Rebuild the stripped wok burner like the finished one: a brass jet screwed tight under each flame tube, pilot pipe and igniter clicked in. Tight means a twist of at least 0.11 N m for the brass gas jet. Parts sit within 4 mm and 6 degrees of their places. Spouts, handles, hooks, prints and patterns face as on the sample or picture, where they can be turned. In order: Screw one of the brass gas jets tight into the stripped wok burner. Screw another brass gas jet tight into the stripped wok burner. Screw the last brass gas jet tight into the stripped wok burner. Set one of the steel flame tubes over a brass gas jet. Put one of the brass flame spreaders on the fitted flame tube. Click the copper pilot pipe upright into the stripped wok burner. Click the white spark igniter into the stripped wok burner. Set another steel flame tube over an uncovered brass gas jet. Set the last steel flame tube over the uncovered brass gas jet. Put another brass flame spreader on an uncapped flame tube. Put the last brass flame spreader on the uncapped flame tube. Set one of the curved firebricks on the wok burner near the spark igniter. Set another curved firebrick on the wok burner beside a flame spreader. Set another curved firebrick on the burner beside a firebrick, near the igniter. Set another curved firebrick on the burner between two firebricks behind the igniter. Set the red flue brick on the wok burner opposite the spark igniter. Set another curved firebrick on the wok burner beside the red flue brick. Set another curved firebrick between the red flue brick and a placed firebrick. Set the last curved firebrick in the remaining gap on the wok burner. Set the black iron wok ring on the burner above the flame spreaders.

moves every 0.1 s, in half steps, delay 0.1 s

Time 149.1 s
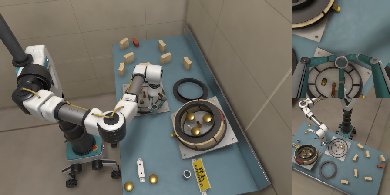C552 R500745424499600500400499496032t500479699i520512699m480512699e457660344

R486496653e526506633
R486498649
R489510634501502498500
R490522609
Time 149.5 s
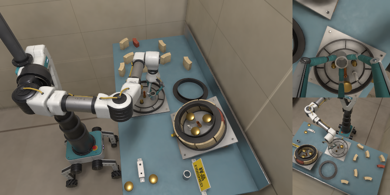C552 R498745451499600500400499496032t500479699i520512699m480512699e462661367

R492532568
R495534532
R498522508
hold
